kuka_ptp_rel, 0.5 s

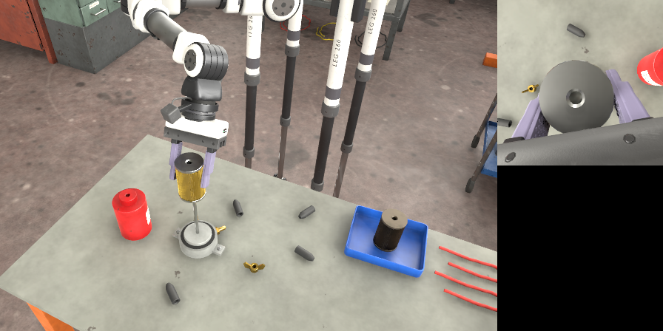R joints 38 98 -87 109 -106 74 57, 797 165 220, 46 14 -88, 29 -96 0, 55. Torso joints 681. Camera 1217 595 808, -60 -41 -68, -58 81 2

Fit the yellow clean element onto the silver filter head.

PTP_REL {A1 0.15, A2 -1.39, A3 -1.88, A4 0.80, A5 -2.23, A6 -1.10, A7 1.02}
GRIP(45.7)
